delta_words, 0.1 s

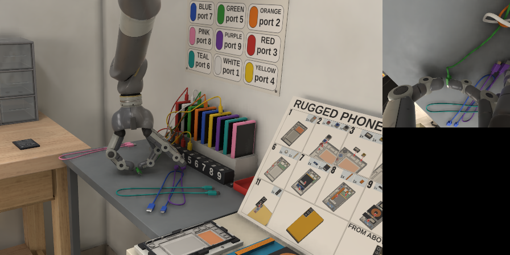R -134 456 1108, 9 99 -11, 98 -7 17, 8, tips 0 -17 158, 30 125 157, 0 14 160, -30 125 157. Base. Camera 473, 1 29 96, 100 -4 0

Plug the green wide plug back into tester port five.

R left 4 down 1 tipaway 0 open 1t500500500i500500500m500501501r500500500
